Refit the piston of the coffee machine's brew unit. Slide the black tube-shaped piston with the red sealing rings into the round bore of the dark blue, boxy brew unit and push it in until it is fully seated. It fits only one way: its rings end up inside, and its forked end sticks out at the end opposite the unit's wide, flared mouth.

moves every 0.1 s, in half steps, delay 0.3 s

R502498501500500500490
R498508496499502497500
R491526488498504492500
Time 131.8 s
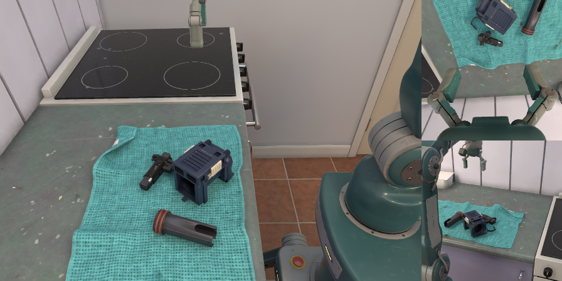C540 R498546366501600500495500400070

R482550476496508486500
R474572465495510481500
R469586457492512477500
R468590454492514477500
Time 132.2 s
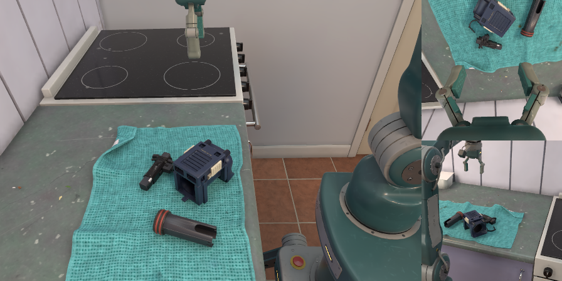C540 R496550364505600499492499400060

R467590456495514476500
R467590456496514475500
R467588456495512476500
R468590454494512478500
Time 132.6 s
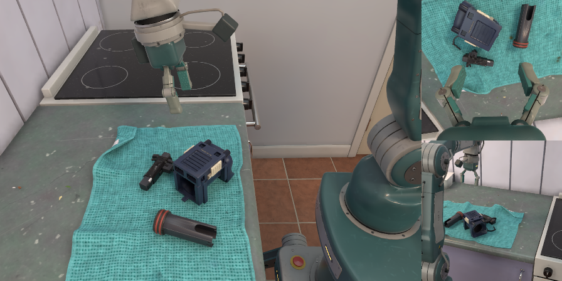C540 R491567356519598494484497401060

R469588457496510479500
R470584460498508483500
R478566469497506489500
R486546480498504495500
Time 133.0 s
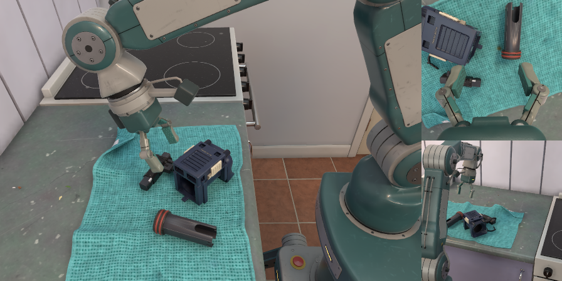C540 R482590344538592488473498404060

R493524492499502497500
R498506496
hold
hold
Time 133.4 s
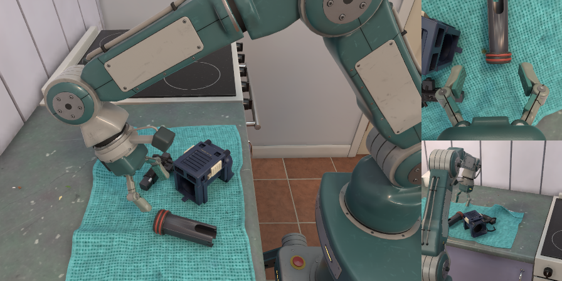C540 R478603338545588486470500405060

hold
hold
hold
R504494505
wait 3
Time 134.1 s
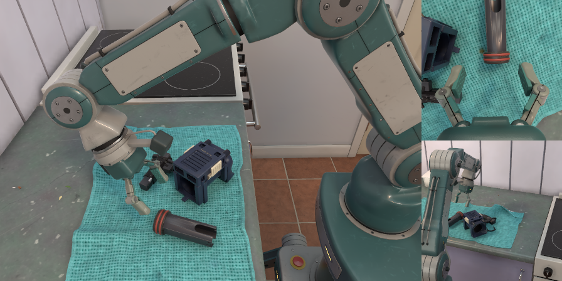C540 R477603338545588486469500405060

R504516498
R505538496
R506552494
R506554494
R506544494
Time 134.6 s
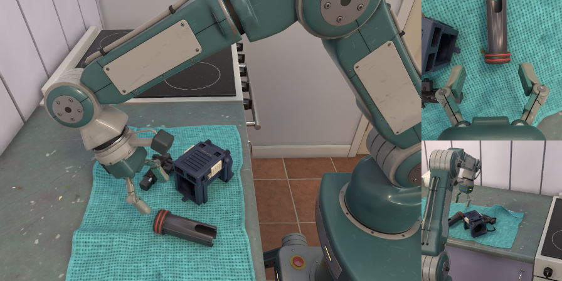C540 R478604338545588486469500405060

R506534497
R504526500
R506522501
hold
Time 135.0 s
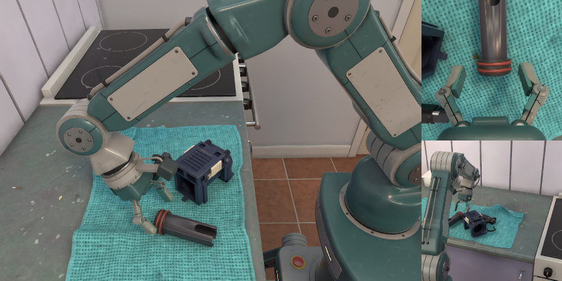C540 R478616336545588486469500405060

R502502501
hold
R501498503500500500470
hold
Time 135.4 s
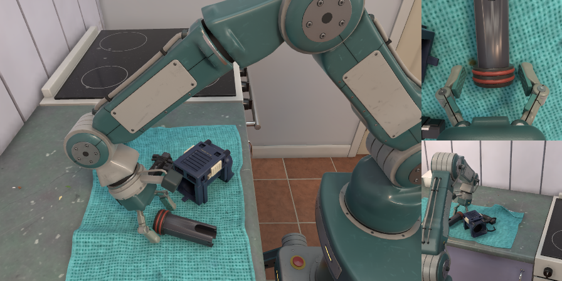C540 R479621336545588486469500405060

R503496502
hold
hold
hold
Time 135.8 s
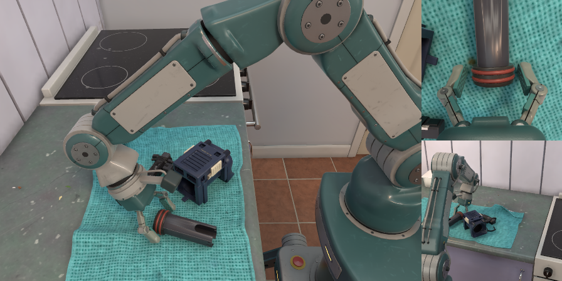C540 R479621336545588486469500405058

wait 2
R502474501500502500500
R502448501
R501418503501504503500
R504400505503508502500
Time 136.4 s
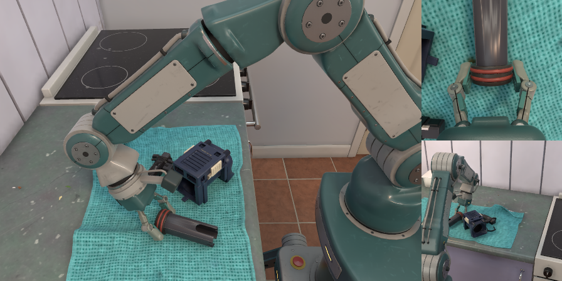C540 R479621336545588486469500405042

R513392517506518506500
R526400531509530508500
R540424550512542511500
R550452563513550514500
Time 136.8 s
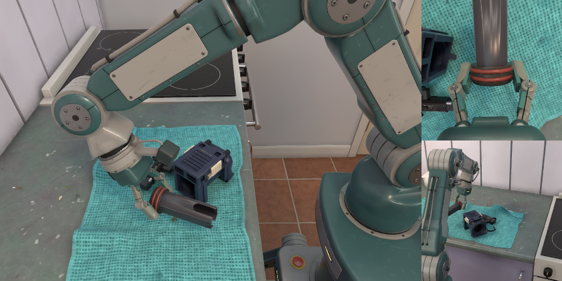C540 R479606336543589485466501406042

R556476568512554516500
R556488571510556515500
R556494571506556513500
R556496571504556514500
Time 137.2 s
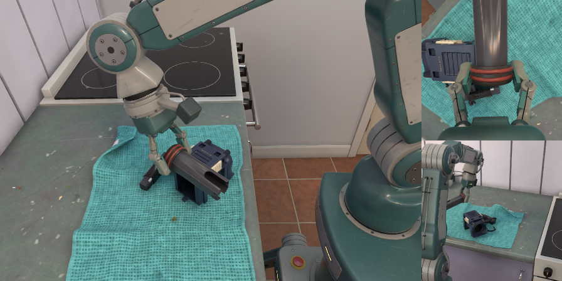C540 R488589347528594481436504423042

R556498571502558513500
R557498569500556512500
R557496569496556511500
R557496569494556510500
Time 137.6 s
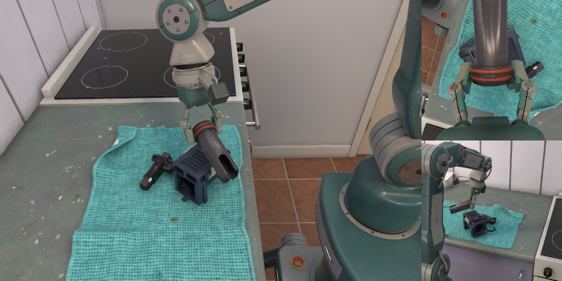C540 R498589361512597477412499452042

R556496571492556509500
R555498570490554510500
R556500568485554510500
R556506568483556509500
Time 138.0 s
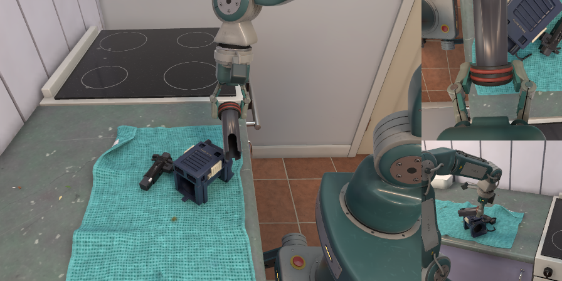C540 R512589378491596473401490499042

R550522563482552508500
R543540554480548507500
R528562536484536505500
R512578519489524503500
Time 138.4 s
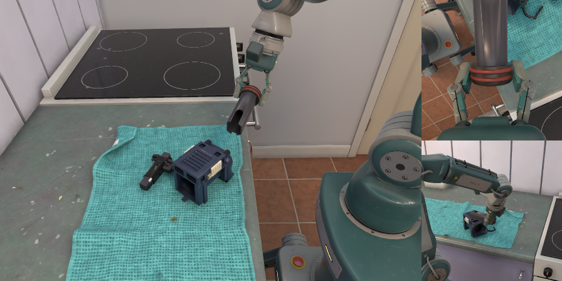C540 R523590392472591470410485540042

R501586503495514502500
R496582495497508501500
R495566493497504501500
R498544496
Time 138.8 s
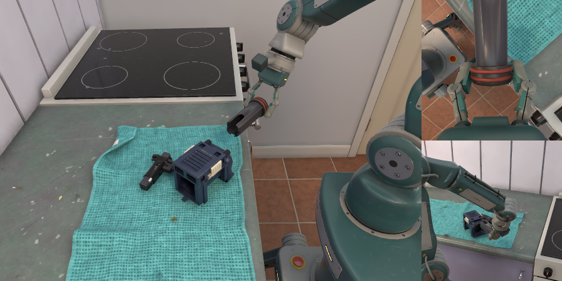C540 R528605399461587468423488563042

R498520499
R500504500
hold
hold
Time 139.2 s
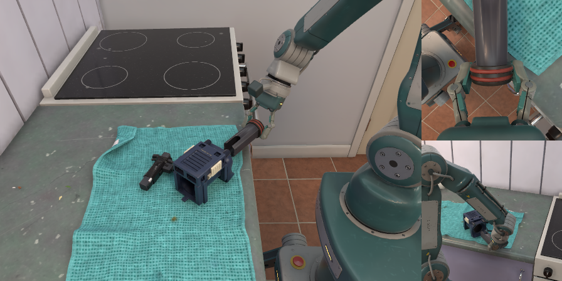C540 R527618398460586468425489565042

hold
hold
R499498497
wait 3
R491496488
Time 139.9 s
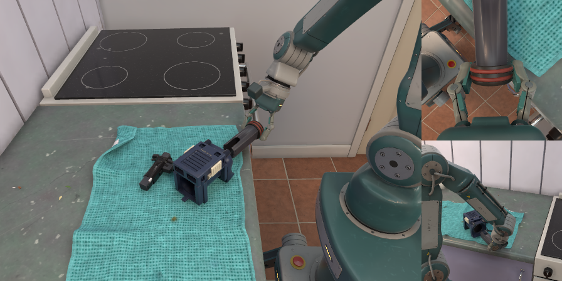C540 R527618397460586468425489565042

R478494474499500502500
R470496464
R468498463496498502500
R466498462495496504500
R463498463495496504500
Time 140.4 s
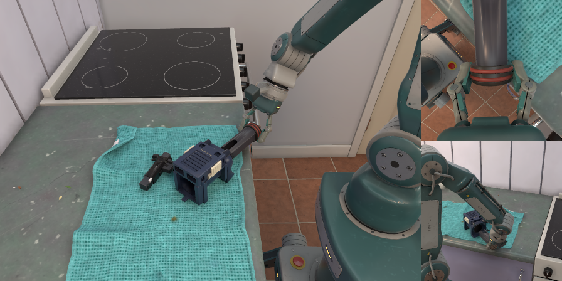C540 R524618395460586468425489565042

R464498466498494503500
R468500468498494503500
R479498477
R489498487
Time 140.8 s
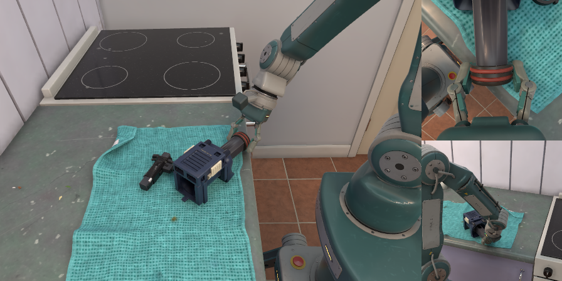C540 R518618387459585466424489564042

R494496494
R496496495
hold
hold
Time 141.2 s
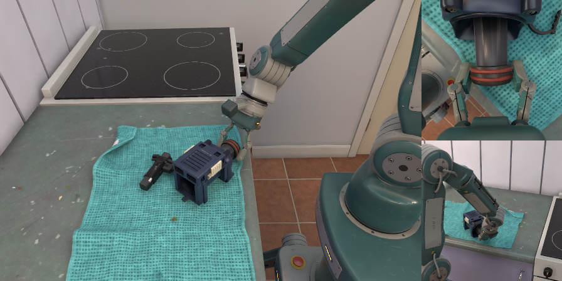C540 R511619381459584464422488561042

hold
R499498497497500501500
R497498494
R495498493498498499500
R496498495
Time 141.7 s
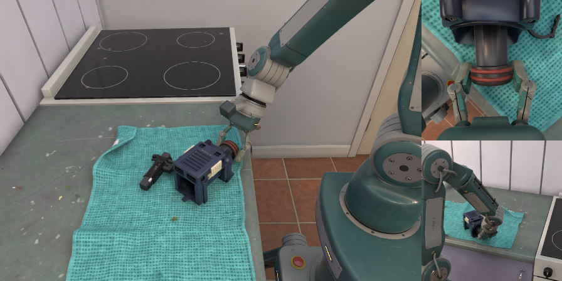C540 R511618380459584464422488562042

R497498498500500500500
R497498498
hold
R498498499
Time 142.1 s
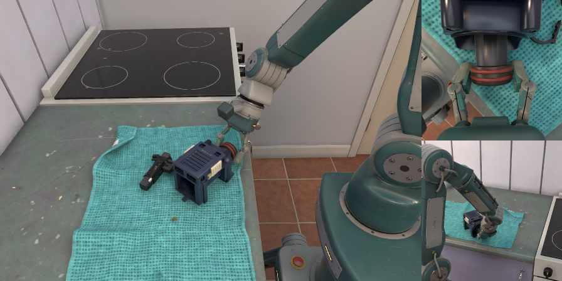C540 R510619379460583462421489561042

R498498499
R497498498
R498496495501502498500
R498494492503504499500
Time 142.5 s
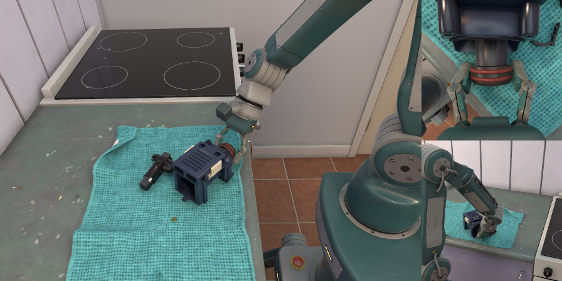C540 R509619379459583462422489561042

R499492490503506499500
R499492490504506498500
R499492490504504498500
R498494492501504498500
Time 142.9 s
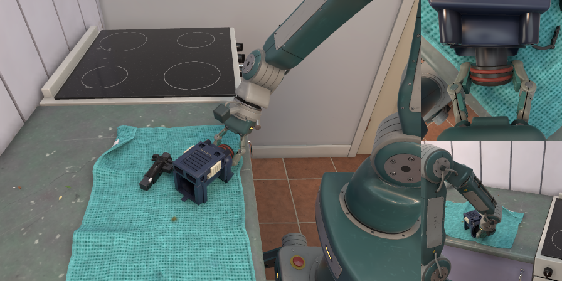C540 R508619377459584464422489562042

hold
R501496498
hold
hold
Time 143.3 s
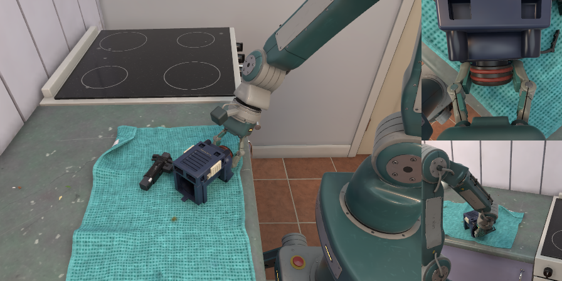C540 R507618375460585467425489565042

R502498501501500498513
hold
R502498501500500500500
hold
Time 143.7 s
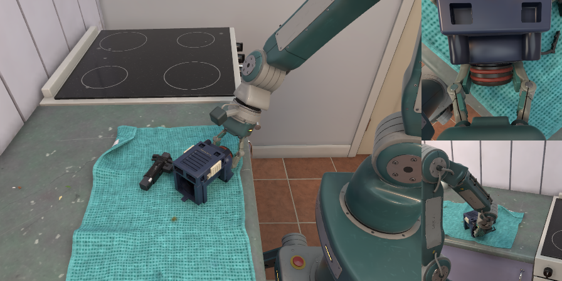C540 R507618375460585467425490565043

R502496504
R511494513495500497500
R519494522490500494500
R522494526488500493500
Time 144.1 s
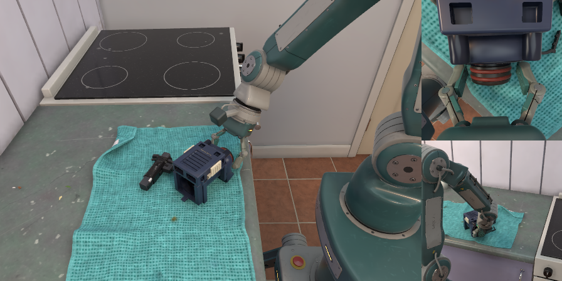C540 R508618375460586467425490565056

R517494523488500493500
R511496513
hold
hold
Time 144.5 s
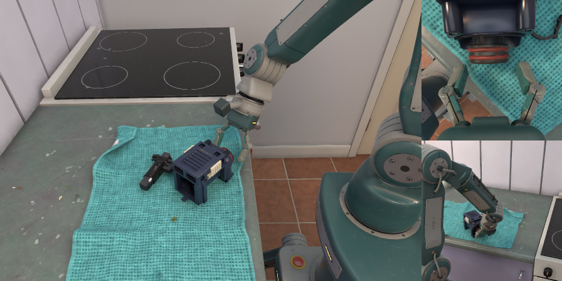C540 R511617379463585461424497565056

R502498501500500500460
R502498501500500500460
R502496501500502500461
hold
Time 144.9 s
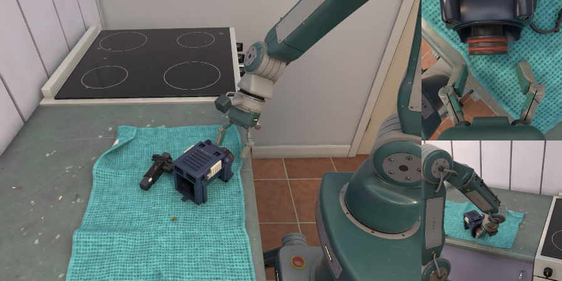C540 R512617380464584460424500565056

R500498500500500500500
R500498500
hold
R497496494
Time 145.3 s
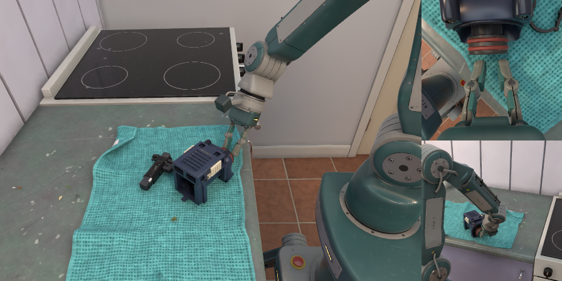C540 R512617381464584460425500566014

R489496487
R487496483
R487496483
R487494486
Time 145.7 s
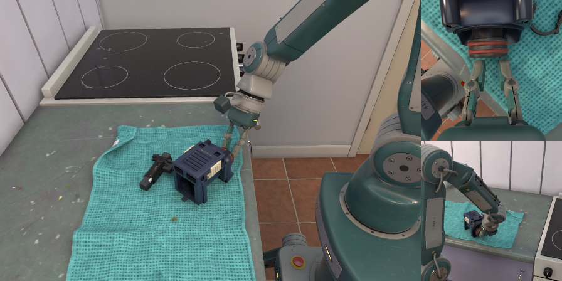C540 R511617380464584460425500566014

R489492487
R493490489
R493490492
R494490494
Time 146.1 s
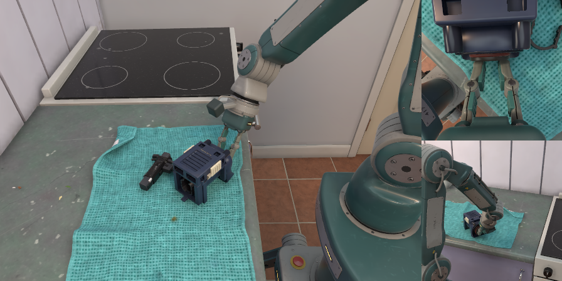C540 R508616376464584460425500566014

R496490495
hold
R501496498
hold
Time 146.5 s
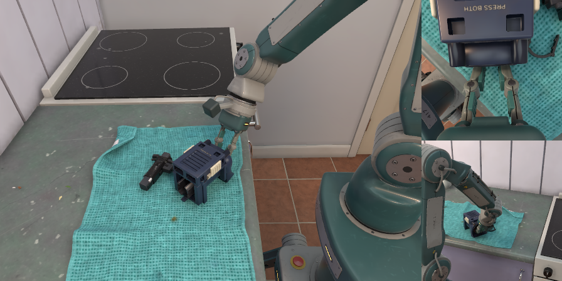C540 R506615374465584460425500566014

R500496500
hold
hold
R514484515
R525468525
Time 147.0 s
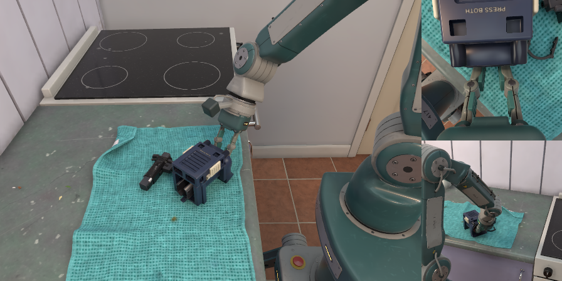C540 R506614374464584460425500566014

R522442522
R508422507502500497532
R480430475514500487500
R449454444527500476500
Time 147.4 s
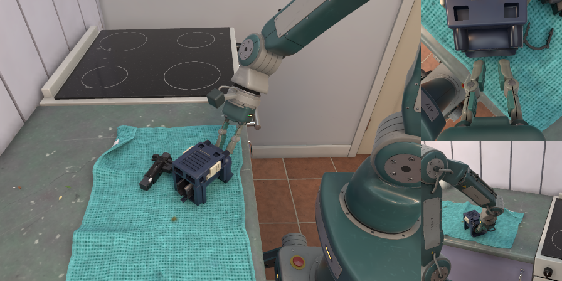C540 R509610377464584460425500566014

R431478422533500470500
R426494416534500469500
R429504418533500470500
R436510427527502476500
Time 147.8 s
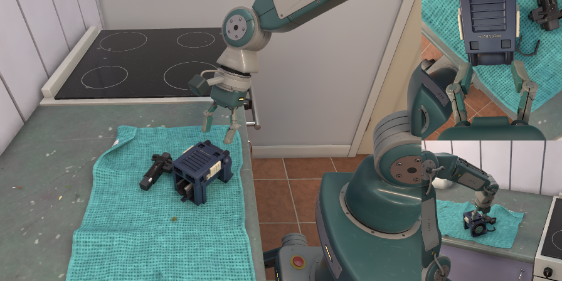C540 R502598370475593472425500566047

R453514446518502485500
R469514466509500492500
R487508486
R498502496
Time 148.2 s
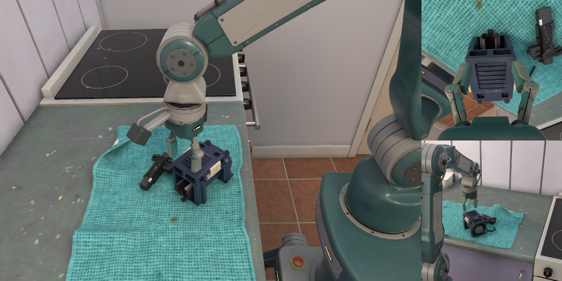C540 R487599353495600494425500566046

hold
hold
hold
hold
R504496505
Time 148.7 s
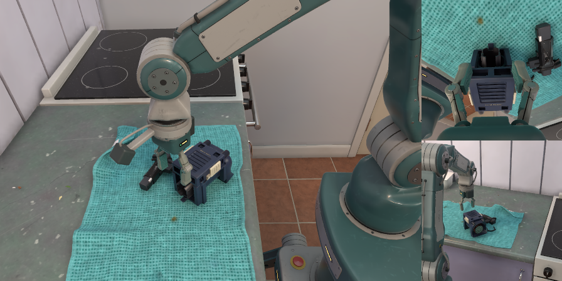C540 R485601349497600497424500566046

hold
hold
hold
R503518502
R507538504501500498500
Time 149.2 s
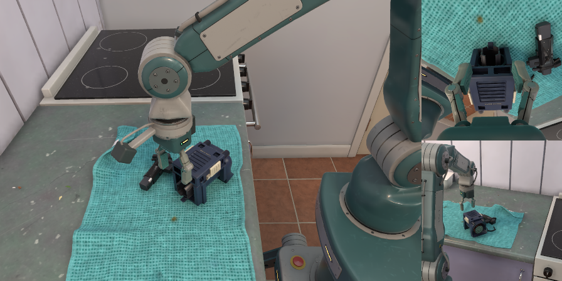C540 R485601350497600497425500566046

R509548505
R509546505
R510536506
R509524508
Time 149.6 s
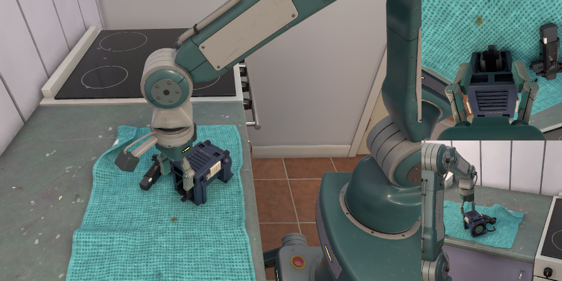C540 R485607350498600497425500566046

R508510507
hold
hold
R502496501500500500490
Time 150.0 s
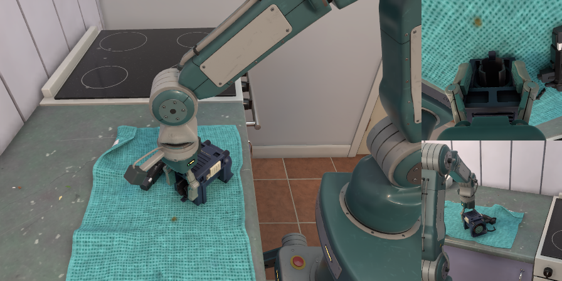C540 R487615351498600497425500566046

R502496501500500500490
R502498501500500500460
R502498501500500500464
hold
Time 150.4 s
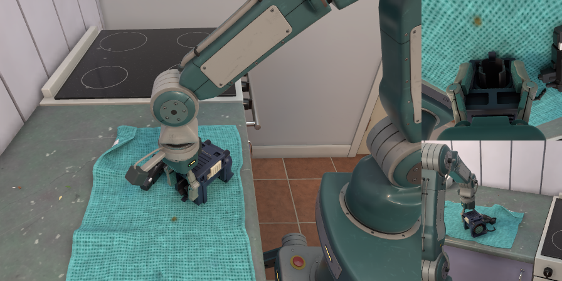C540 R487615351498600497425500566045

hold
R502498501497500501500
R499500497488500509500
R494502494478500519500
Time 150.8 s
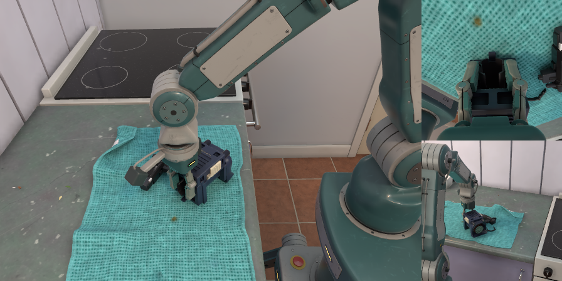C540 R487615351498600497425500566029

R493502492473500524500
R493502492472500525500
R493500492471500527500
R492500491472502525500
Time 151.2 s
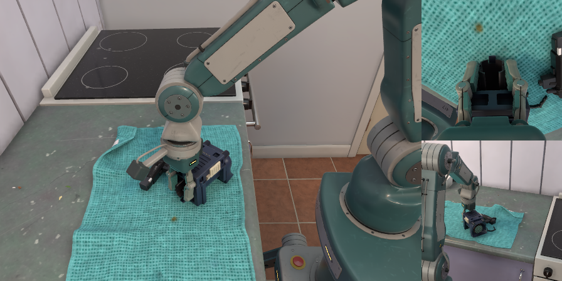C540 R486615350490599488425501566029

R494502494480502519500
R498502496490500510510
R499504497493500505509
hold
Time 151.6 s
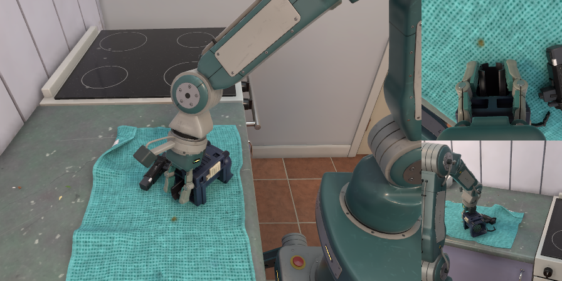C540 R484614348475593471425500566029

hold
R503494502500500500500
R506494506509500492500
R508494509522500482500
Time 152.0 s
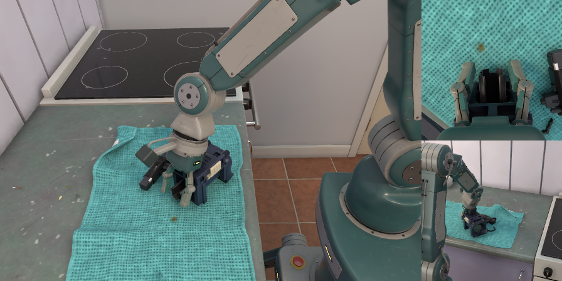C540 R484615348473591468425501566038

R510496510527500476500
R511496513528500475500
R513496514527500476500
R513498514523500479500
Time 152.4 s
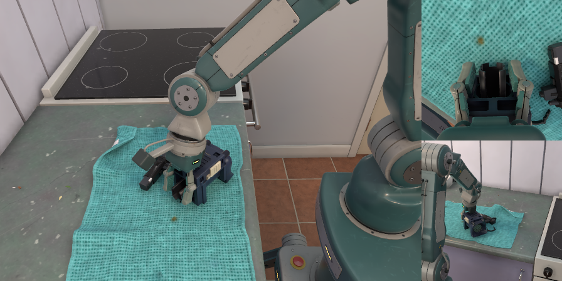C540 R485615349481596478425501566038

R508498509514500487500
hold
hold
R503496502
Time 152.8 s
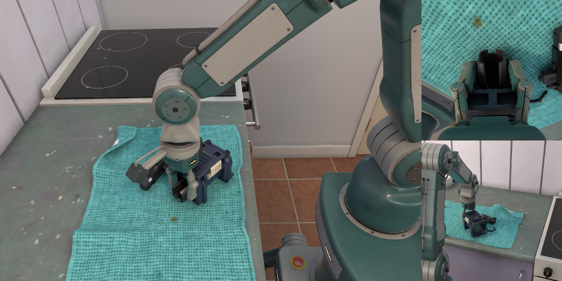C540 R487615351498600496425501566038

R503496502500500500490
R503496502500500500490
R502496501500500500490
R502498501500500500469
hold
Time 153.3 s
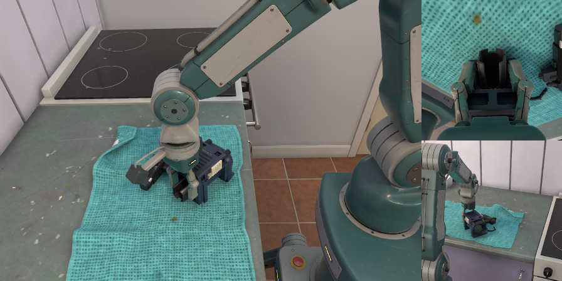C540 R487615352498600497425501566036

hold
R498498499494500506500
R495500493484500516500
R492502491476500523500
